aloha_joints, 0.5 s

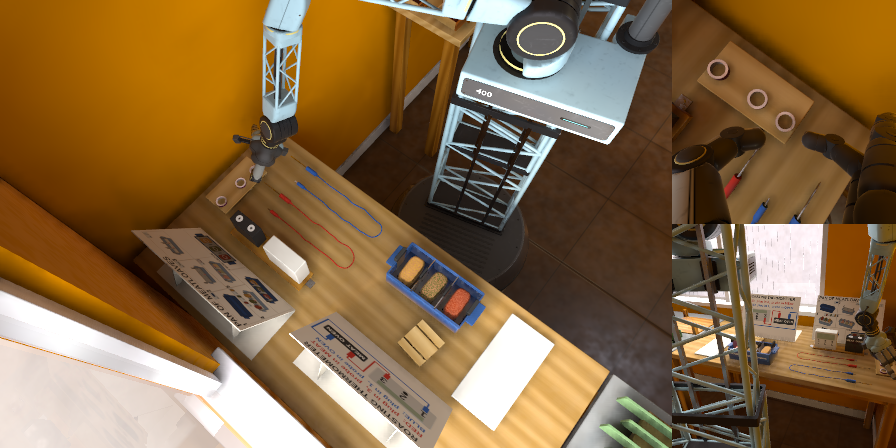R joints 80 78 18 95 41 -25 40, 343 -666 73, 9 -42 -90, -95 -31 4, 44, tips 0 -35 158, 30 120 161, 0 32 160, -30 124 157. Torso joints 894. Base. Camera 950 11 1526, -33 -22 -92, -43 90 -6
[1.390, 1.366, 0.308, 1.664, 0.717, -0.438, 0.692, 0.29, 0.000, -0.035, 0.158, 0.030, 0.120, 0.161, 0.000, 0.032, 0.160, -0.030, 0.124, 0.157, 0.894, 0.000, 0.000, 0.000]

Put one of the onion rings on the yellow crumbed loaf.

[1.348, 1.431, 0.275, 1.562, 0.811, -0.440, 0.705, 0.29, 0.000, -0.034, 0.158, 0.030, 0.125, 0.157, 0.000, 0.033, 0.160, -0.030, 0.125, 0.157, 0.892, 0.000, 0.000, 0.000]
